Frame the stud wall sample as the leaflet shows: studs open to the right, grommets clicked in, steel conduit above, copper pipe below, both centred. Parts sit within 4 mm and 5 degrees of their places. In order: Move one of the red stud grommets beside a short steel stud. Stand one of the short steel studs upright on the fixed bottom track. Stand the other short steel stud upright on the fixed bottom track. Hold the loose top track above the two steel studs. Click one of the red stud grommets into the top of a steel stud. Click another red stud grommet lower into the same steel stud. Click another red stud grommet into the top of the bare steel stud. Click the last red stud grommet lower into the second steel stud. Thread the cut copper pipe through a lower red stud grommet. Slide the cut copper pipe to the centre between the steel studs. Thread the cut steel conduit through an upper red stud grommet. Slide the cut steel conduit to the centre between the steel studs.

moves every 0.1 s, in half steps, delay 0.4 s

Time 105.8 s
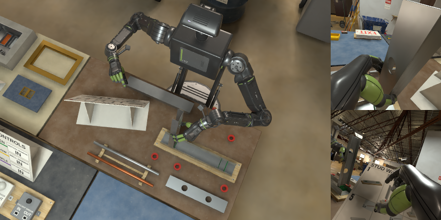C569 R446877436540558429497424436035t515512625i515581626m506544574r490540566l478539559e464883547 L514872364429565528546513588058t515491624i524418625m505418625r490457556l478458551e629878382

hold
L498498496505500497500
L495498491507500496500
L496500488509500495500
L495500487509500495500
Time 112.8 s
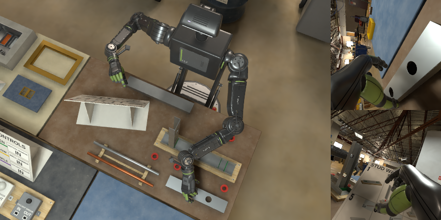C569 R446877436540558429497424436035t515512625i515581626m506544574r490540566l478539559e464883548 L536909292555579474543500590084t515503624i524405625m506404626r490460566l479461560e586862367

L504502500
L507510501
L511520499499500498500
L514532497
L514538497501502497500
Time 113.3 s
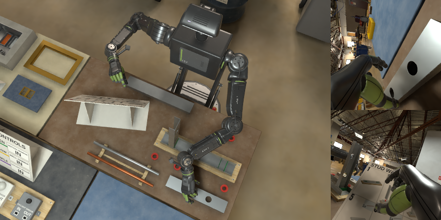C569 R446877436540558429497424436035t515512625i515581626m506544574r490540566l478539559e464883548 L536909291556579473544500590084t515503624i524405625m506404626r490460566l479461560e585862367

L511534499
L504526500
L503522501
L503518501
L503510501
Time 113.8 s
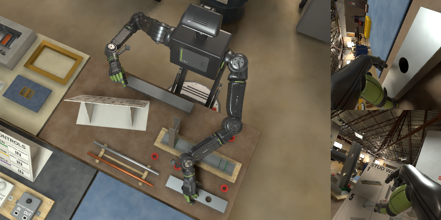C569 R446877436540558429497424436035t515512625i515581626m506544574r490540566l478539559e464883548 L539918290557578473544498590084t515503624i524405625m506404626r490460566l479461560e585865368

L503504501
hold
hold
Lt500495500i500505500m500504500
hold
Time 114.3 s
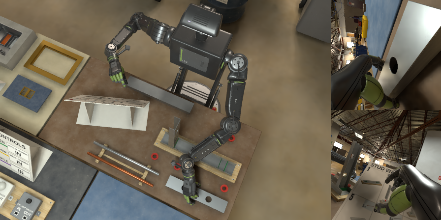C569 R446877436540558429497424436035t515512625i515581626m506544574r490540566l478539559e464883548 L539922290557578473544499590084t515503624i524405625m506404626r490460566l479461560e584867369

Lm500504500
Lt500496500i500505500m501505500
Lt500496500i500505500
Lt500496500i500505500m500505500
Lt500496500i500505500m500505500
Lt500496500i500505500m500505500
